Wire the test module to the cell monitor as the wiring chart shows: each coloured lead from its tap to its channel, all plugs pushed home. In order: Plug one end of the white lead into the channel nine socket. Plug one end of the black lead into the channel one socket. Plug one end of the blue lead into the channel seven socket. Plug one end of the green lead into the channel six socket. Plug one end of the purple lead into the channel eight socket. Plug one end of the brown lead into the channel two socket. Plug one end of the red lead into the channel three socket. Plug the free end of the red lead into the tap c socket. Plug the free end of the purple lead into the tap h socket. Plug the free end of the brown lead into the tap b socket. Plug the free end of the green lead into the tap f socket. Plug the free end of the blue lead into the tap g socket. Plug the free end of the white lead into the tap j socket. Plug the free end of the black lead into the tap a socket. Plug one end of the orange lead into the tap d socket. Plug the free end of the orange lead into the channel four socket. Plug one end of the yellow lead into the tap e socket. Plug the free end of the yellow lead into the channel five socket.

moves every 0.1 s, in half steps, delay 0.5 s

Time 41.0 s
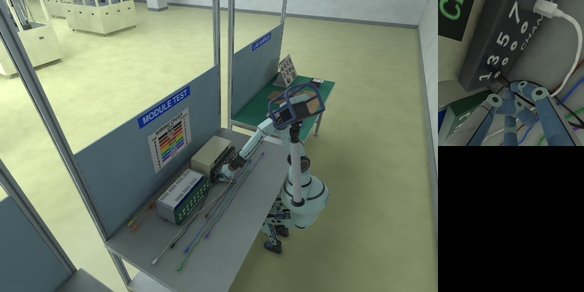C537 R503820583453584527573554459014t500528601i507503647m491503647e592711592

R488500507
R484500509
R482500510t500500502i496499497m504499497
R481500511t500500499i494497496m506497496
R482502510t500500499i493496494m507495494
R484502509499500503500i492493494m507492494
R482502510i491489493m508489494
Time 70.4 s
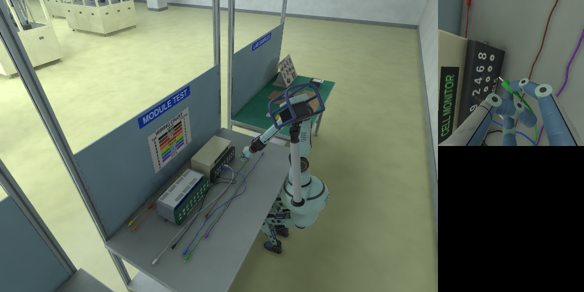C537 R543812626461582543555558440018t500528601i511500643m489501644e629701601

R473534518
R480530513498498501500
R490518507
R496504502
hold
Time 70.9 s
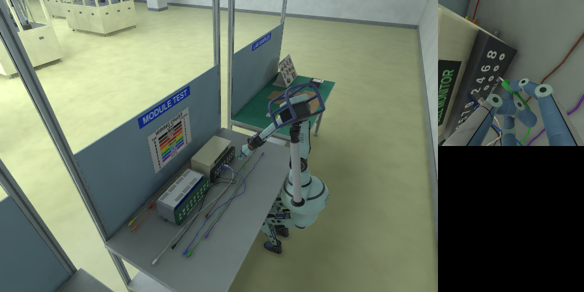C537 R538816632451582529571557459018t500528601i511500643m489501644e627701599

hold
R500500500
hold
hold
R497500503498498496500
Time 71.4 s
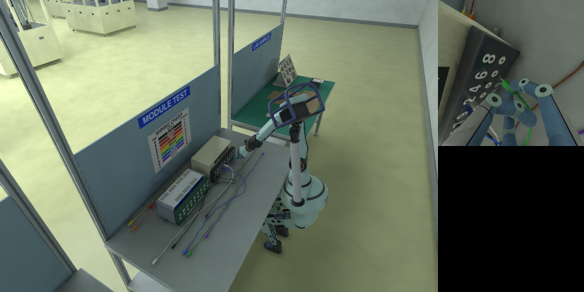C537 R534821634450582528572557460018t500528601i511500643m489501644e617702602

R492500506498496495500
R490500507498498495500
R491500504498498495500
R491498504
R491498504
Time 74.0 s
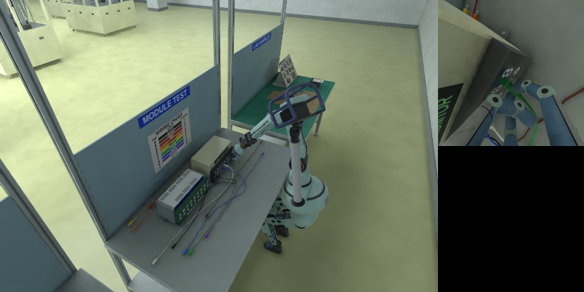C537 R526820639454585524575552460019t500528601i510506643m488506645e611704604

hold
Rt500500502i500502498m500502498
Rt500500499i508505499m492505499
hold
Ri508505499m492505499
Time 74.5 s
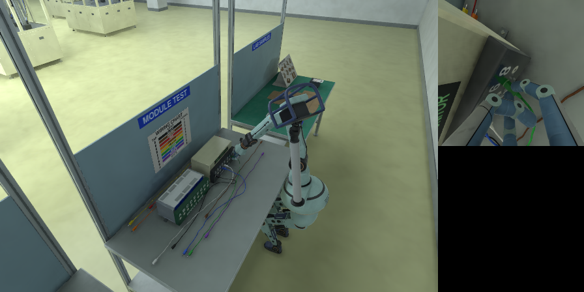C537 R527821638453585524575553460018t500528601i511503643m488503644e612704604

Ri504503502m498503502
Rt500500501i499501504m502501503
Ri495499503m505500503
Rt500500502i496499502
Rt500500502
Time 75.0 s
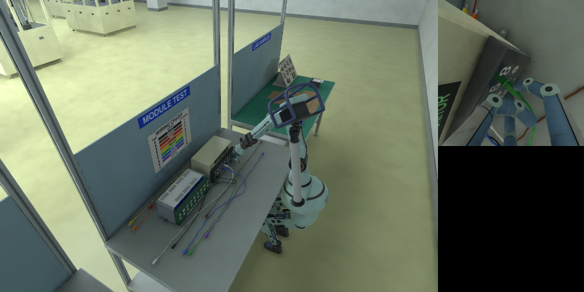C537 R527821638453585524575553460026t500528600i516506642m483506643e612704604

Ri499500501
hold
hold
R510478498500502500500
R521460497500506500500
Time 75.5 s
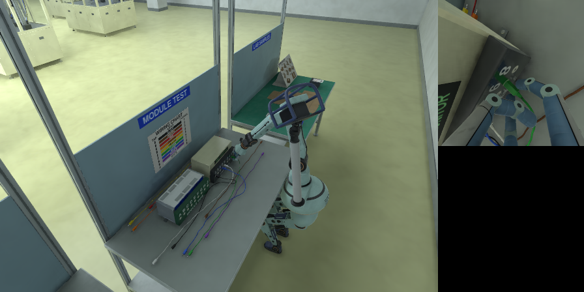C537 R527821638453585524575553460027t500528601i516508645m484509646e612704604

R534470503500518500500
R542492512499532498500
R545502518502538499500
R545506518502538499500
R545506518500538500500
R545506518500540500500
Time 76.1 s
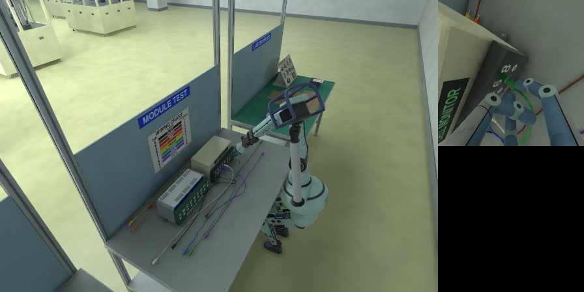C537 R530815638454585526573553457026t500528603i515508646m485508646e617703602

R545506518502540499500
R544506516501538497500
R545506518499540498500
R545506518500540500500
R545506518502538499500
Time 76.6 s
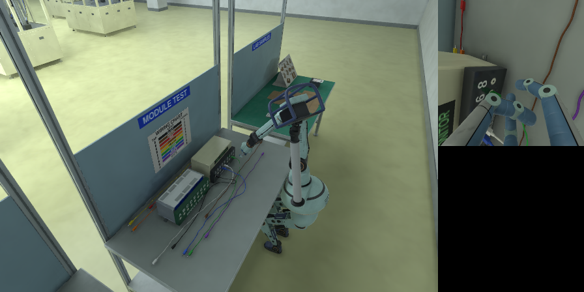C537 R543816643465585540554553435026t500528603i515508646m485508646e622701600

R545506518501538497500
R545506518501540497500
R545506518500540500500
R545506518500538500500
R546506519501538497500
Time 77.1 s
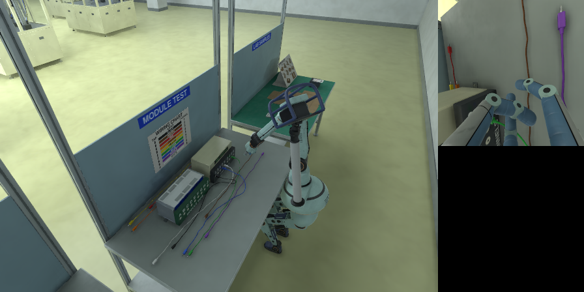C537 R556818648482585550527553419026t500528603i515508646m485508646e623701600

R546506519501540497500
R545506518500540500500
R545506518500538500500
R543508518499538498500
R541514519501536497500
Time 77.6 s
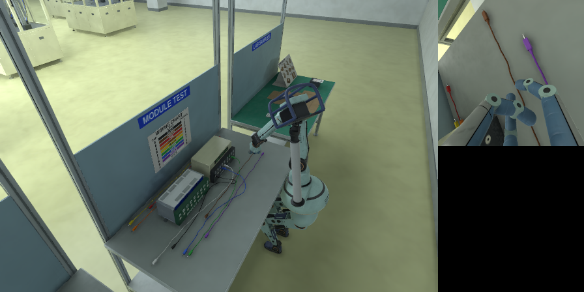C537 R569820653501585553497553415026t500528603i515508646m485508646e622701600

R535520515502532499500
R524532509500520500500
R511536504
R502524499
R499508498
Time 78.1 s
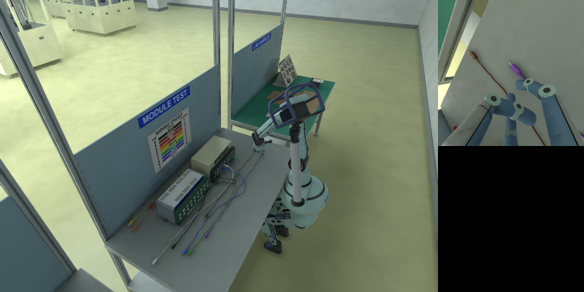C537 R581822658520585548467552421026t500528603i515508646m485508646e618702602

R500500500500500500500
hold
hold
R501502502
R503506503
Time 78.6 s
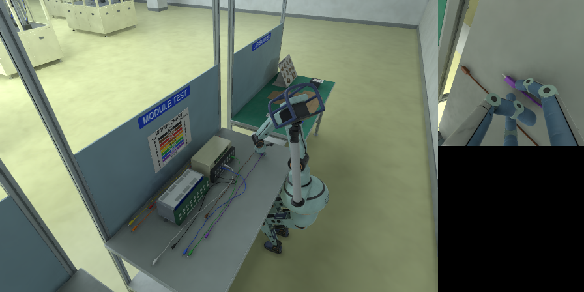C537 R585829659526585546458553426026t500528603i515508646m485508646e611704606

R507512510502498499500
R509516516
R507514512500500500500
R503510503
hold
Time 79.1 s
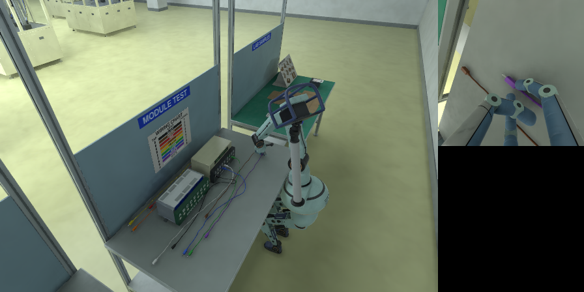C537 R586829660526585546458553426026t500528603i515508646m485508646e611704606

hold
hold
Ri490495499m510495499
Ri483491490m517491490
Ri483491490m517491490
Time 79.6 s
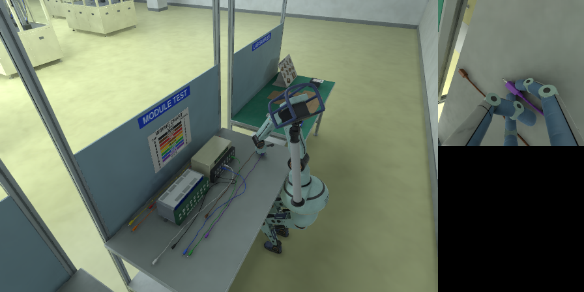C537 R587832662526585546459553426026t500528603i515508646m485508646e609706608

Ri483493490m517493490
Ri484498493m516498493
hold
Rt500500499
Rt500500498m516498492
hold
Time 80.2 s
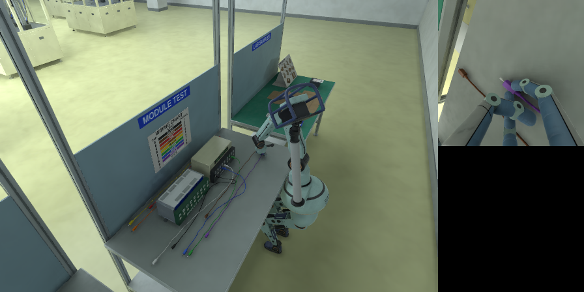C537 R587832662526585546459553426018t500528603i511501644m489502644e609706608

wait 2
Rt500500501i488499495m512498495
Ri481496489m519496489
Rt500500502
Rt500500501
hold
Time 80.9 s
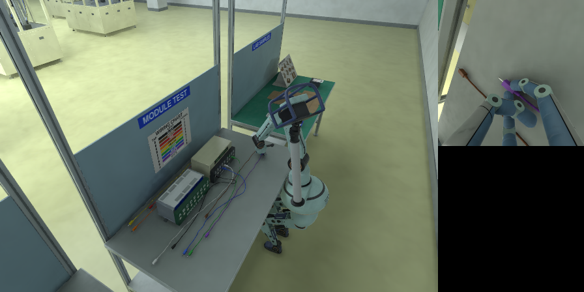C537 R587832662526585546459553426018t500528601i511501645m489501645e609706608

Rt500500498
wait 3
R495478498
R487454495500498500500
R481448486500488500500
R477454482500476500500
R475462478498468501500
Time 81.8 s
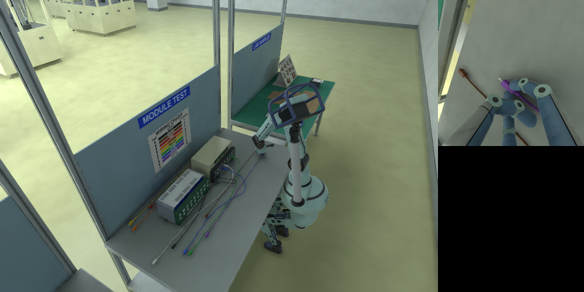C537 R587832662526585546459553426018t500528601i511500644m489500644e609706608

R475466478498464501500
R476470480498462501500
R474474481498462501500
R471478480498464501500
R469480479498464501500
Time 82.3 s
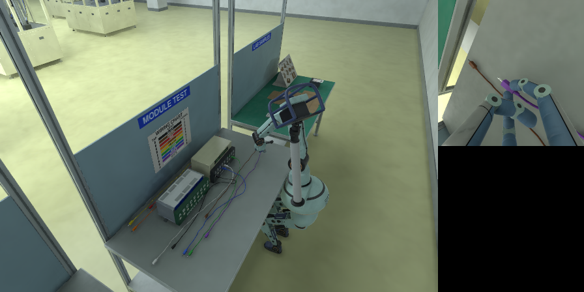C537 R583822659522585549465553423018t500528601i511500644m489500644e617702602

R469484479498464501500
R470488481498464501500
R468492481497462499500
R466496482497462499500
R466498482498462501500
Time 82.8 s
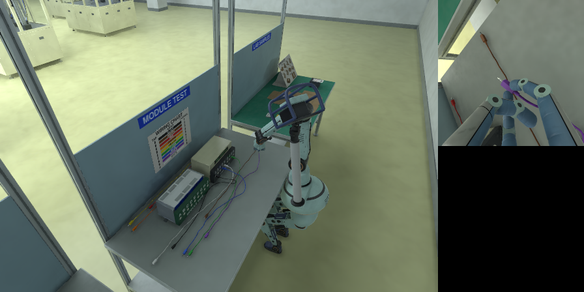C537 R576814654504585552494552415018t500528601i511500644m489500644e630700596

R467500484498464501500
R467500484498464501500
R465502485498462501500
R463502486498462501500
R464504487498464501500
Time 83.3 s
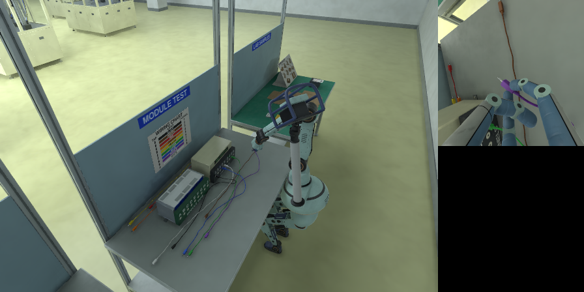C537 R567811648487586549524551417018t500528601i511500644m489500644e635700595

R464504487498464501500
R464506487499462498500
R463508490499462498500
R460512493498464501500
R457522497498474501500
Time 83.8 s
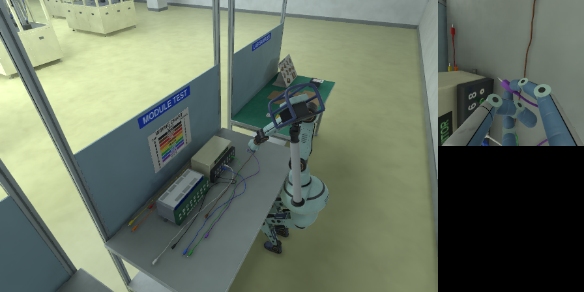C537 R557812644471587541551550430018t500528601i511500644m489500644e635700594

R454530498500484500500
R462536503
R475532507
R489518505
hold
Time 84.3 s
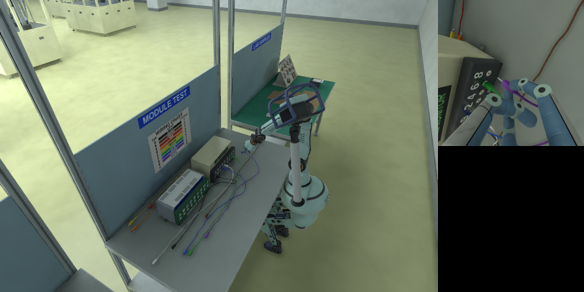C537 R546814640460587528572549450018t500528601i511500644m489500644e629700596

R500500500
hold
hold
hold
hold
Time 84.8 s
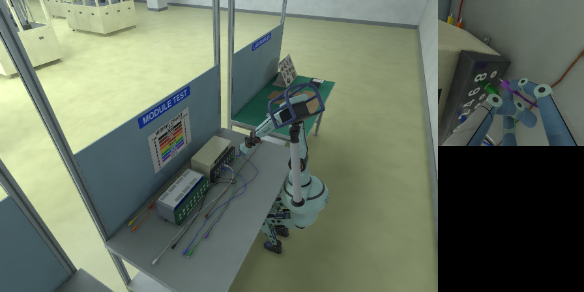C537 R538821641459588525575548455018t500528601i511500644m489500644e617703602

hold
R501500502
hold
hold
hold
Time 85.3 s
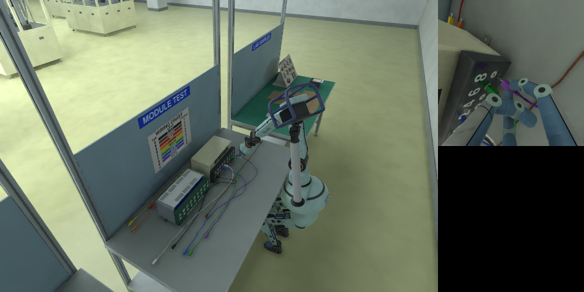C537 R538821641458587525575549455018t500528601i511500644m489500644e617703602

R495498502499500498500
R488498503498500496500
R488498503
R491500504
R492500506
R492500506
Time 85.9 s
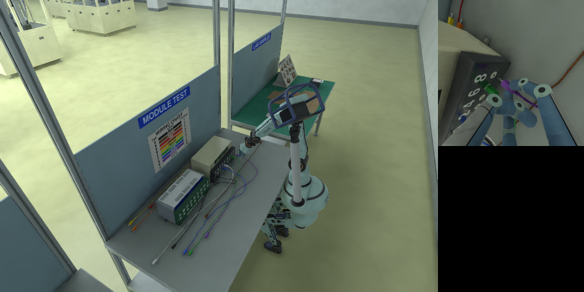C537 R538821642458587525575549455018t500528601i511500644m489500644e617703602

hold
hold
hold
R493500503499502498500
R488500507
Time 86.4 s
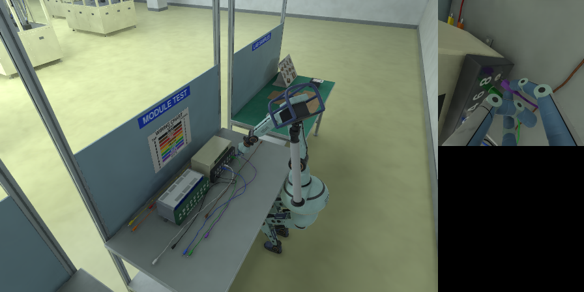C537 R535821643460588524576547455018t500528601i511500644m489500644e615703603

R486498508
R486498508
R484496509
R481498511
R479498511
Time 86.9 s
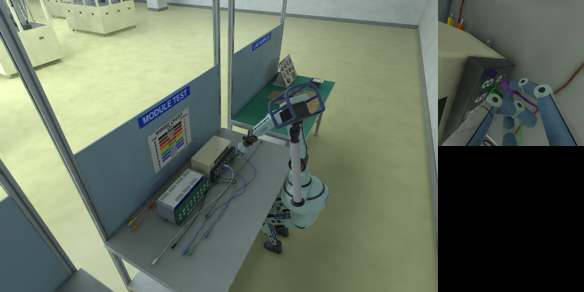C537 R534821643461589524576546454018t500528601i511500644m489501644e614703604

R479500511
R484500509
R488500507
R497502503m518490489
R504504498
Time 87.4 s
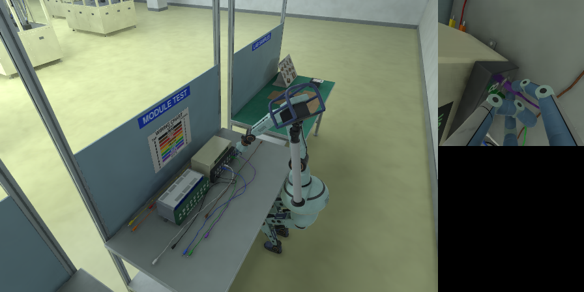C537 R532820645461589524576546454018t500528601i511504645m489505645e612704604

R504504498t500500501
Ri481496489m518494489
Rt500500502i481498490m518496490
hold
Ri501502498m499502498
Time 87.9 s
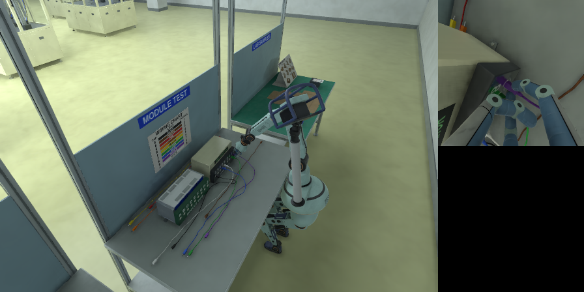C537 R531820645461589524576546454019t500528601i511503645m489505645e611704605

Rt500500498i508505499m492504499
Rm492504499
Ri509505499m491504499
Ri503501501m488505501
Ri500499501m487506504
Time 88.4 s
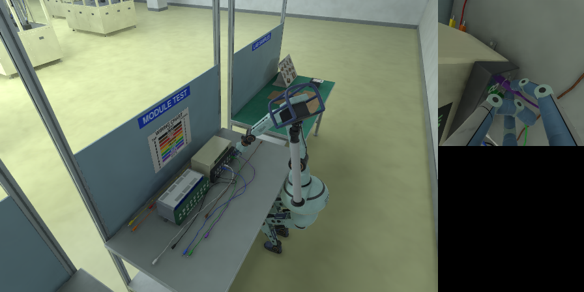C537 R532821645461589524576546454018t500528603i511501644m489503644e612704605

Rt500500501i497498501m489504505
Rm494499504
Rt500500502m498495503
Rt500500501m502492502
Rm502491501
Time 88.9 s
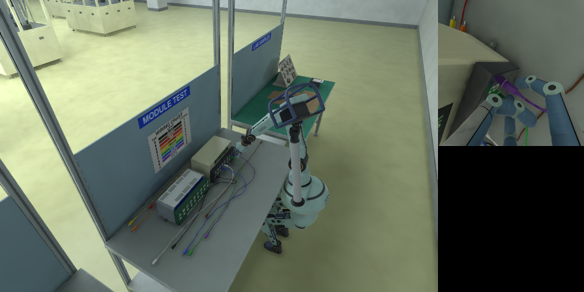C537 R532820645461589524576546454029t500528601i521506643m483507641e612704605

Rm500492502
Rm496497502
Rm494506502
Rm494512501
R506490504t500500499m498515499
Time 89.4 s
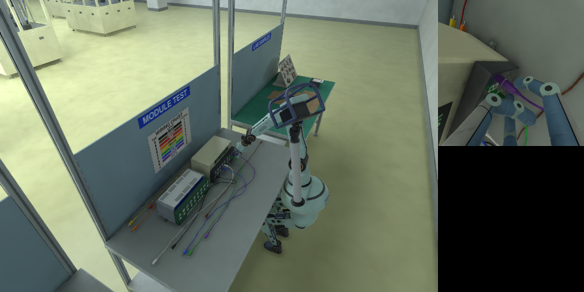C537 R532821644461589524576546454025t500529602i518504644m485504644e612704604

R520472506m499517498
R533468516501510502500i500501501m499510499
R541480530502524504500i499502502m500498502
R544496540501534502500i498503502m501493503
R543504544503538501500t500500501
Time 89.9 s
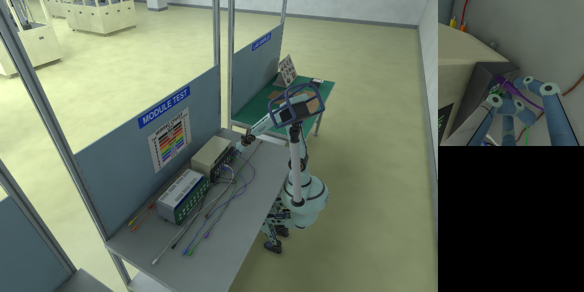C537 R531820645461589524576546454026t500528602i518504644m484503644e612704605

R542504545503538503500i498502501m502496502
R543504543503540503500m501498501
R543506543505540502500
R541506543504538500500
R543506543504540500500
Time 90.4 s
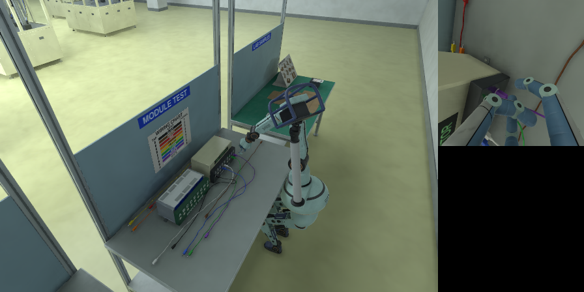C537 R541816652464588532565548441028t500529601i517507646m483511645e619702601

R543506543504540500500
R543506543504540500500
R541506543504540500500
R541506543506538499500
R541506543506538499500
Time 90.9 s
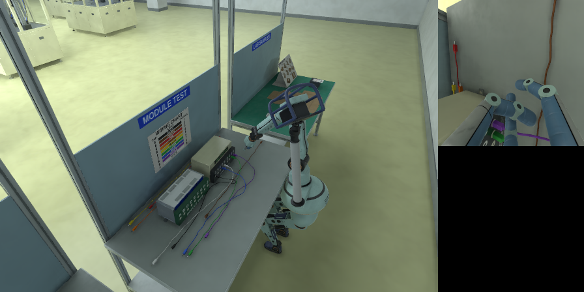C537 R553817664476586545539551423026t500529602i515508647m485508647e618702602

R541506543504540500500
R541506543504540500500
R541506543506538499500
R541506543505538498500
R540506541505538498500
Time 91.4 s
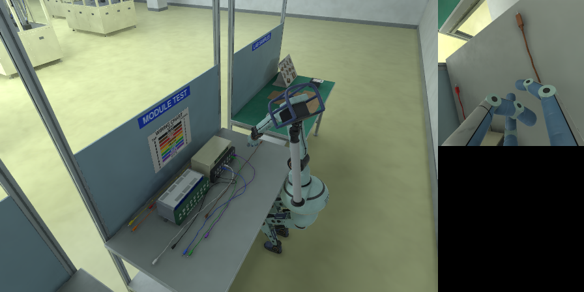C537 R565819676494584554509554417026t500529602i515508647m485508647e615703605

R541508543505540498500
R541510543504536498500
R540516541504530498500
R532526534504520498500
R519534518501510497500
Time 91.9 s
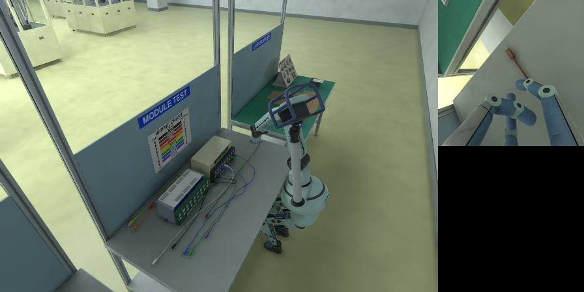C537 R577821688514582556479558421026t500529602i515508647m485508647e609706610

R507528506
R501514502
R500504500
hold
hold
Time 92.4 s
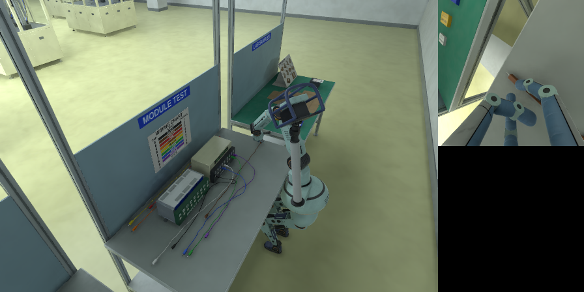C537 R587826698530580552460560431026t500529602i515508647m485508647e603710620

R501502502500496500500
R502506505500494500500
R507510512
R509514516
R505514511
R502512504
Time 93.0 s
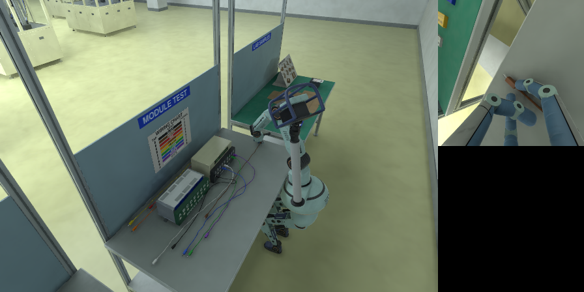C537 R587829699530580552460560431026t500529602i515508647m485508647e601712622

hold
hold
hold
R500500500
Ri492496500m508496500
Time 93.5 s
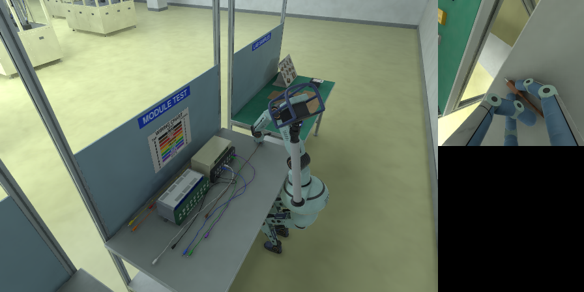C537 R589831702529580553462560430026t500529602i515508647m485508647e601713625

Ri483491490m517491490
Ri483491490m517491490
Ri483492489m518492489
Ri481497489m519497489
Ri479499489m520500489
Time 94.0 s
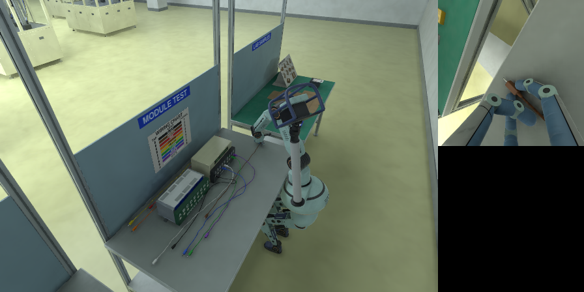C537 R589832702529580553462560430026t500529602i515508647m485508647e600714625

Rt500500499
Rt500499498
Rm520499489
hold
hold
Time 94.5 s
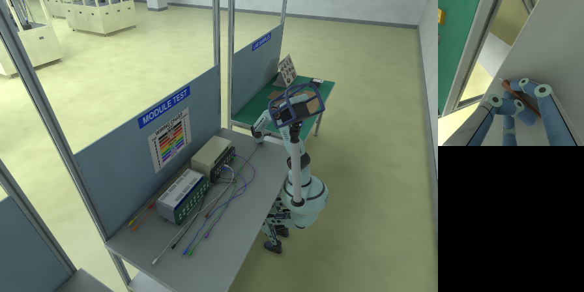C537 R589832702529580553462560430018t500529602i511501644m489501644e600714625

R495478493
R486456484500498500500
R474448461499488503500
R464452444498478501500
R462458434500470500500
R462464434498464501500
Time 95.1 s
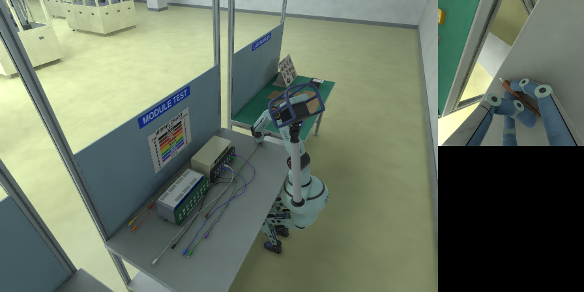C537 R589832702529580553462560430017t500528600i511502644m489502644e600714625

R461468432498462501500
R460474433498464501500
R460478433497464499500
R460482433496462500500
R458486433496462502500
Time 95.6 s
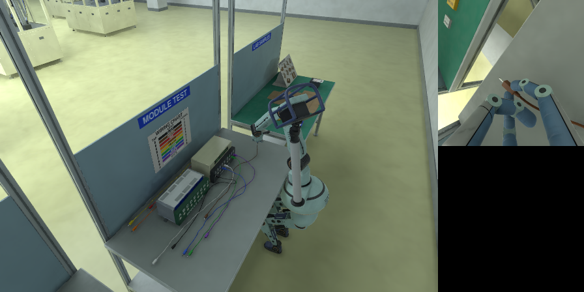C537 R580819688518580557475560424017t500527601i511502644m489502644e608707612

R458490433498462501500
R458496433497462499500
R457498436497462499500
R457500436496462502500
R455502437496462502500
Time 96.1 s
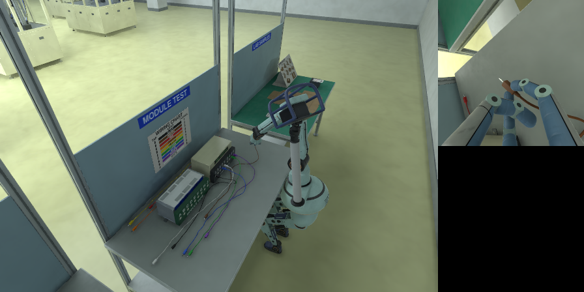C537 R569812670498581559502559419017t500528600i511502644m489502644e621702600

R458502438497462499500
R456502439497462499500
R454504439497462499500
R454506439498462501500
R453506442498462501500
